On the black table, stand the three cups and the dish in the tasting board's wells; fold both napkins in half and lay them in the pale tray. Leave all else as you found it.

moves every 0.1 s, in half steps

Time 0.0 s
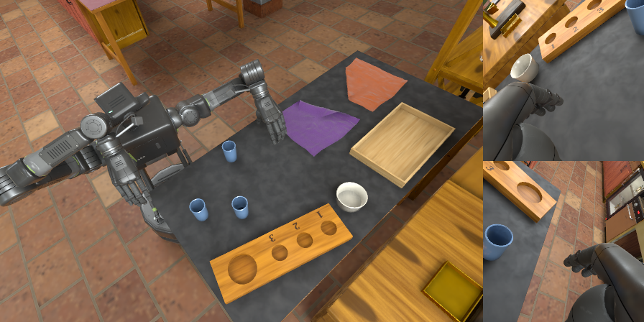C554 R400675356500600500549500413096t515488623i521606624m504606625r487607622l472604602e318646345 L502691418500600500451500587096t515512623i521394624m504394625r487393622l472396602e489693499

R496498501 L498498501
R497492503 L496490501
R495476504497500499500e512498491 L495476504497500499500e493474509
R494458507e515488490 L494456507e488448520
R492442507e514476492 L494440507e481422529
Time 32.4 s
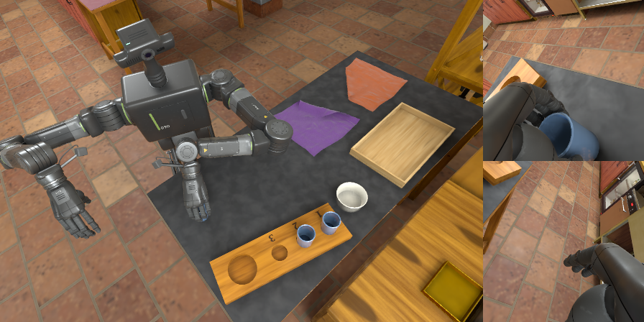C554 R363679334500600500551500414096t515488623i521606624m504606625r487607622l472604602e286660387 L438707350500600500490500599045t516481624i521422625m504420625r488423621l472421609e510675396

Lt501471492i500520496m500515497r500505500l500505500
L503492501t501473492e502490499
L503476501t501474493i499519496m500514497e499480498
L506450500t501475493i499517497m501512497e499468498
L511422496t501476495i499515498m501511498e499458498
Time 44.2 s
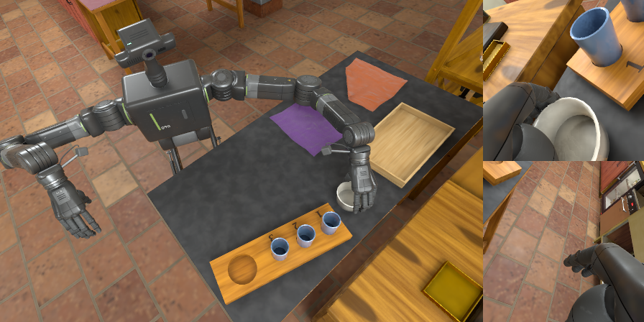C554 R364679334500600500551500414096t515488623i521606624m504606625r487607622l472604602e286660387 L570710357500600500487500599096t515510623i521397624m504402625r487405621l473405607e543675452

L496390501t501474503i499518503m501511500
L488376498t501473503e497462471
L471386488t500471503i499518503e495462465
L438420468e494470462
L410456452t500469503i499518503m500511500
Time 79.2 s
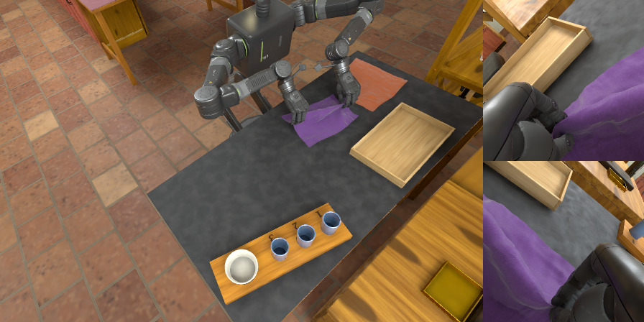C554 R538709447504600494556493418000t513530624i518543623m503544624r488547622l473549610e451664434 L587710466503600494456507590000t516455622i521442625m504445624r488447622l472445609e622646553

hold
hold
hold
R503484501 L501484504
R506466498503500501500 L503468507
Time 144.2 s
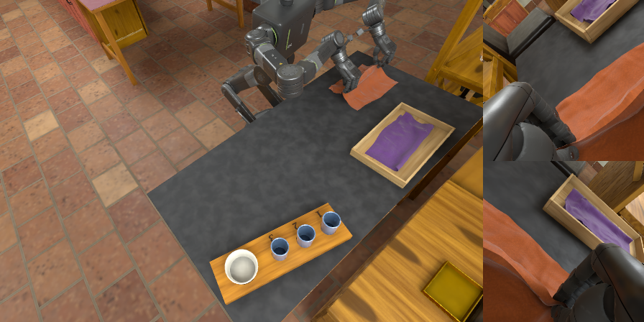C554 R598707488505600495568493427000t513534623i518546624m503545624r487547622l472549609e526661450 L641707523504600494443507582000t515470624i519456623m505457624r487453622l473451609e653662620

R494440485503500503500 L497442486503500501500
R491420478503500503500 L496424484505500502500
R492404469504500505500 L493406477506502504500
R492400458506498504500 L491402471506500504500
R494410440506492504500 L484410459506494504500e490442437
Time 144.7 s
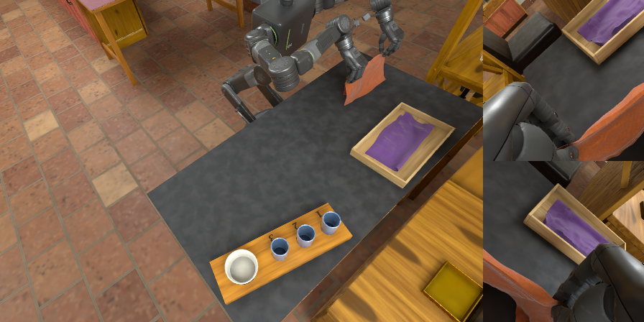C554 R597688481501600499569498427000t513534623i518546624m503545624r487547622l472549609e520652449 L640688518501600498443503582000t515470624i519456623m505457624r487453622l473451609e653654614

R495428422503484503500 L478426449505486502500
R496454409501478502500 L473450442504480500500
R497476411500476500500 L471472443502476499500
R497492428500480500500 L475488454500478500500t502481494
R500498451500486500500 L482494471498484501500
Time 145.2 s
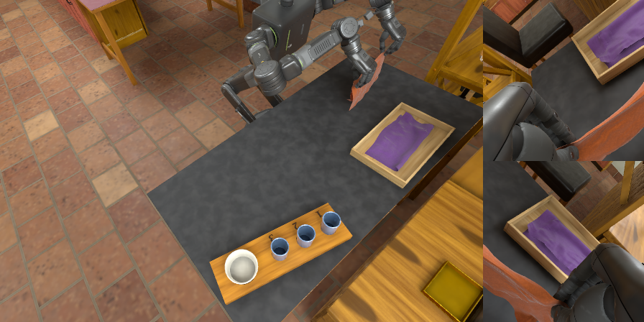C554 R597680462500600500579500439000t513534623i518546624m503545624r487547622l472549609e508653447 L634680505500600500430500571000t515470624i519456623m505457624r487453622l473451609e650644595

R499500477 L493498488
L499498498
hold
hold
hold
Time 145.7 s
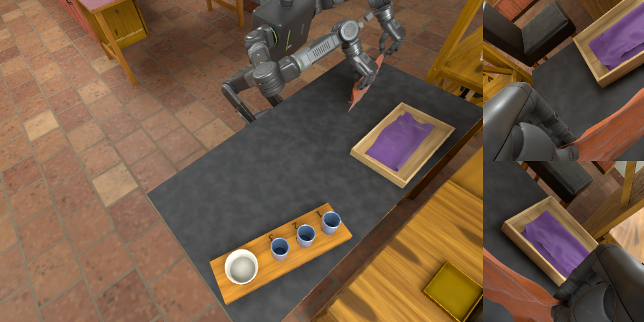C554 R597680460500600500581500441000t513534623i518546624m503545624r487547622l472549609e506654446 L633679503500600499429500570000t515470624i519456623m505457624r487453622l473451609e649643592

hold
hold
B501500499
B507496489
B518488472
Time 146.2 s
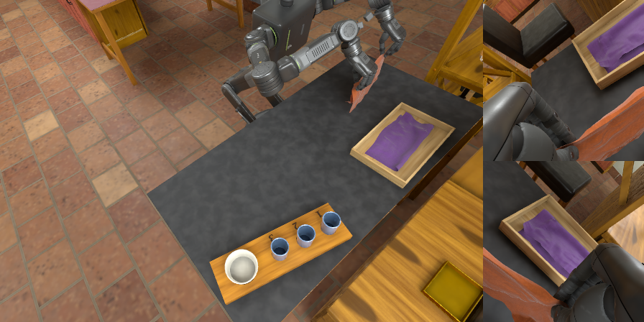C554 R595679458500600500579500439000t513534623i518546624m503545624r487547622l472549609e505654446 L633679501500600499430501572000t515470624i519456623m505457624r487453622l473451609e649643591

R500500496 L499502496502500499500 B528481456
L497504488 B532478450
B529481456
B518488473
hold
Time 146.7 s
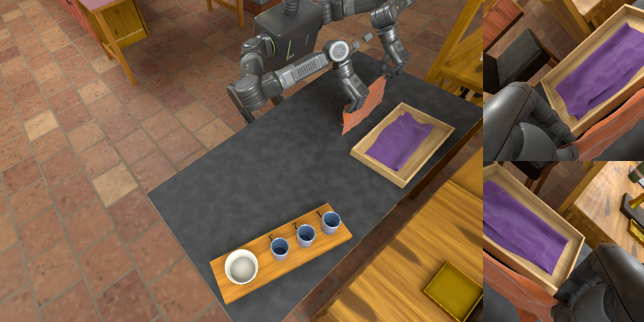C554 R581681431500600501570501429000t513534623i518546624m503545624r487547622l472549609e490654434 L624681468500600501441499580000t515470624i519456623m505457624r487453622l473451609e653643556

hold
L502492516
hold
hold
hold
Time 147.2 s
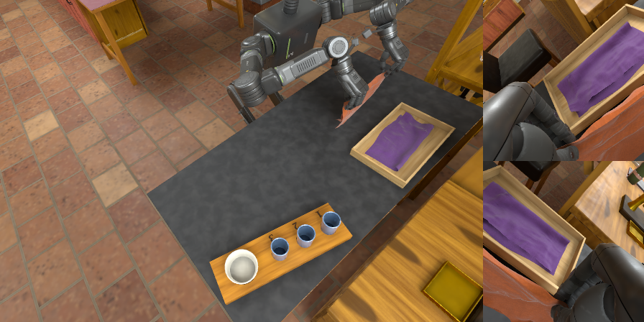C554 R582680435500600500570500429000t513534623i518546624m503545624r487547622l472549609e490654434 L624680472500600500440500580000t515470624i519456623m505457624r487453622l473451609e653643557

hold
hold
hold
hold
hold
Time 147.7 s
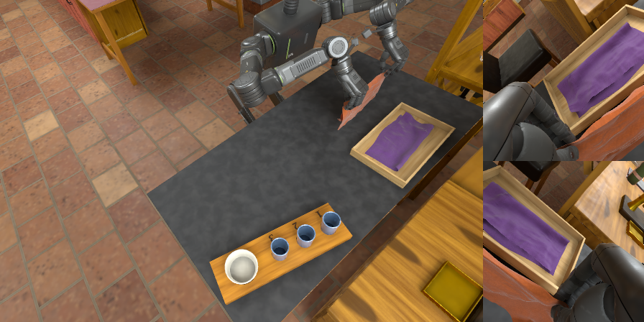C554 R582680434500600500570500429000t513534623i518546624m503545624r487547622l472549609e490654434 L624680471500600500440500580000t515470624i519456623m505457624r487453622l473451609e653643557

hold
R499498503
hold
hold
hold
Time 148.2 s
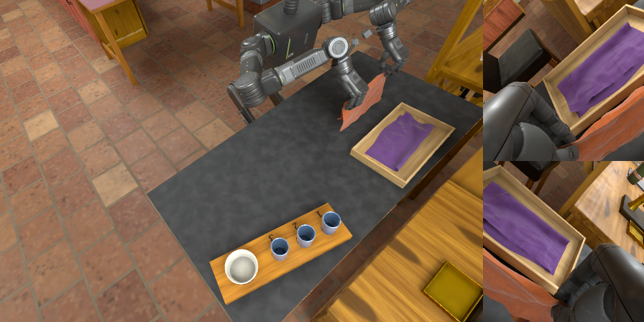C554 R582680434500600500570500429000t513534623i518546624m503545624r487547622l472549609e490654434 L624680471500600500440500580000t515470624i519456623m505457624r487453622l473451609e653643557

hold
hold
hold
hold
hold
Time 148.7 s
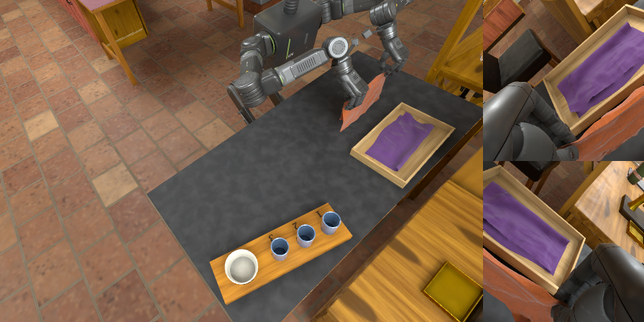C554 R582680434500600500570500429000t513534623i518546624m503545624r487547622l472549609e490654434 L624680471500600500440500580000t515470624i519456623m505457624r487453622l473451609e653643557

hold
hold
hold
hold
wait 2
R509504490 L509504490
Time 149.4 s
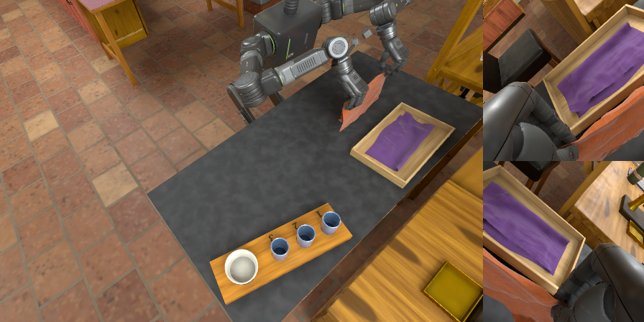C554 R582680434500600500570500429000t513534623i518546624m503545624r487547622l472549609e490654434 L624680471500600500440500580000t515470624i519456623m505457624r487453622l473451609e653643557

R523514476 L521514477
R539526457 L539526457
R550534446 L549534444
R556536439 L555536438
R556536439 L553538438e492526469
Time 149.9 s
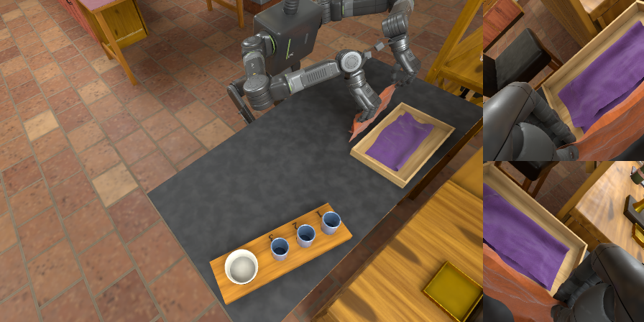C554 R592687423499600501570501429000t513534623i518546624m503545624r487547622l472549609e497657434 L635687459500600500440500580000t515470624i519456623m505457624r487453622l473451609e653648552

R553536443 L550536442e489522468
R546536448 L545536446e488518470
R543536451 L542536449e487524466
R541538452 L541536452
R539538457 L537538458
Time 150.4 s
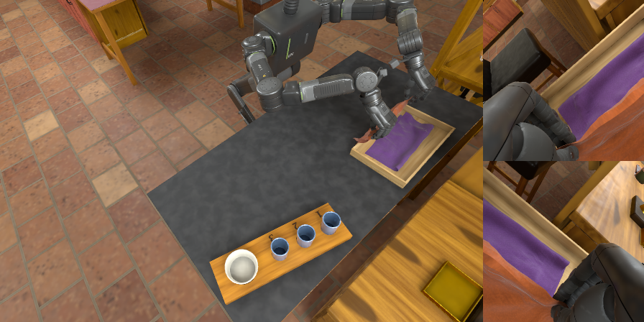C554 R604696410500600501571501429000t513534623i518546624m503545624r487547622l472549609e508661434 L646696446500600500440500580000t515470624i519456623m505457624r487453622l473451609e650654544

R535538458 L536538460
R533538463 L533538463
R531536464 L532536462
R531536464 L533536463
R532532462 L533534463
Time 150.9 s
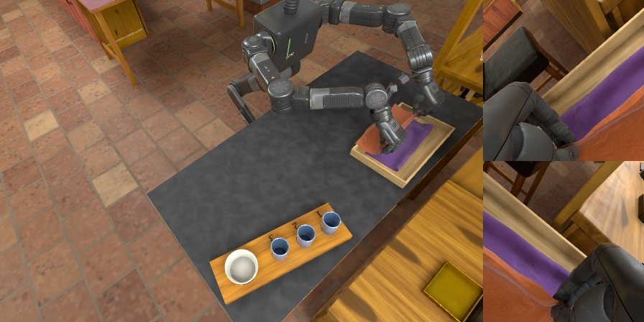C554 R612706400500600501571501429000t513534623i518546624m503545624r487547622l472549609e517665436 L654706437500600500440500580000t515470624i519456623m505457624r487453622l473451609e646660537

R531530464 L531528464
R528526467 L528526467
R526520468 L526522468
R526518468 L526520468
R525516471 L525516471
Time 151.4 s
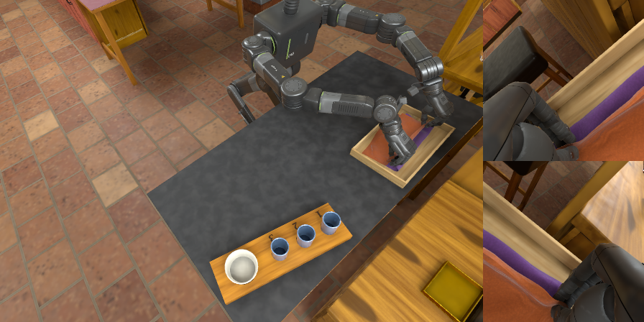C554 R619712392500600501571501429000t513534623i518546624m503545624r487547622l472549609e529668441 L661712428500600500440500580000t515470624i519456623m505457624r487453622l473451609e639665528

R523514476 L521512477
R514506486 L512506487
hold
L501496502
hold
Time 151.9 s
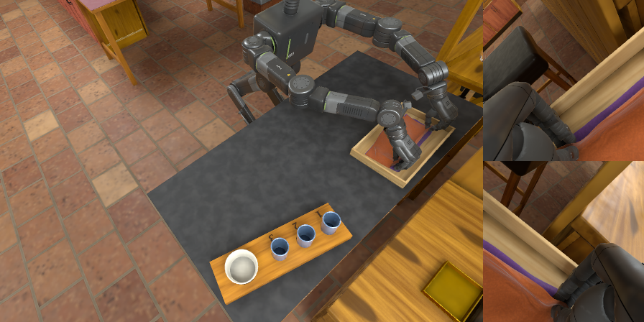C554 R622714389500600500571500429000t513534623i518546624m503545624r487547622l472549609e536669444 L664714426500600500440500580000t515470624i519456623m505457624r487453622l473451609e634667524

R497498503
hold
hold
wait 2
R498496505 L498496505
hold
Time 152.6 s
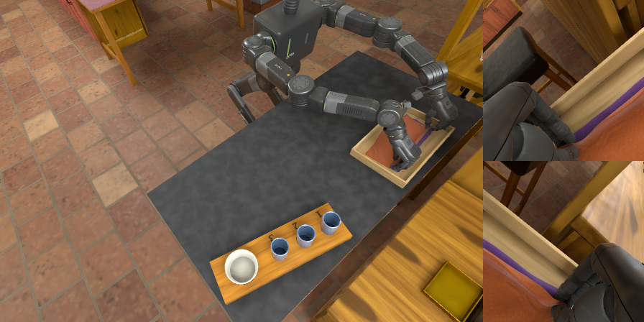C554 R622714389500600500571500429000t513534623i518546624m503545624r487547622l472549609e535669444 L664714426500600500440500580000t515470624i519456623m505457624r487453622l473451609e634667524

hold
hold
Ri502490496l500501500 Lm500502498
Rt503511497i503497499m501503500r499505500l499505500 Lt502487496i502501499m499496500r500495500l498495501
Rt502500500i502512502m500514502r500512500l498514501 Lt501497499i502486502m499482502r500488500l498487501
Rt501491501i500520502m500525503r500520500l499521501 Lt500505501i502477502m500478503r500479500l499481500
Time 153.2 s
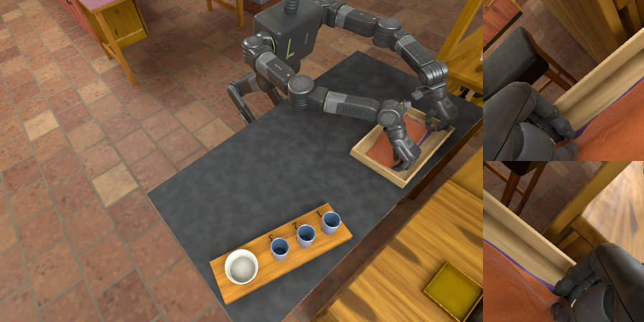C554 R622714389500600500571500429000t514535623i522548625m504549625r487552622l471554610e535669444 L664714426500600500440500580001t515467623i520452624m504450625r487448622l471446610e635667524

Rt501488502i500522501m500520502l500516500 Lt500509501i501478501m501484500r500482501
Rt500490501i500515500m500511499r500511500l501508499 Lm500489499r500489500l501492499
Rt500496500m500503498r500505500l501504499 Li500495500m500495499l501494499
R497496503t500499500i500502500l501503499
hold
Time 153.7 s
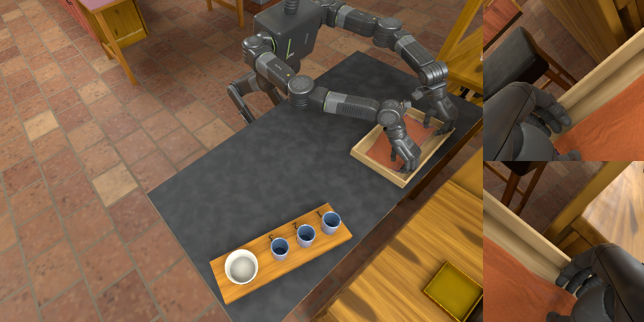C554 R622714389500600500571500429030t515524624i521570625m504569625r487570622l472571609e535669444 L664714426500600500440500580030t515476624i521431625m504431625r487431622l472429609e635667524

hold
Ri500499500 L498496505
R499494503 L500494504
R499490503t500498500i500502500m500503500r500502500l500502500 L500490504t500503500i500497500m500496500r500497500l500497500
R501480502t500497500i500503500r500503500l500503500 L501480502
R500468500t500498500l500502500 L500468500i500497500r500497500
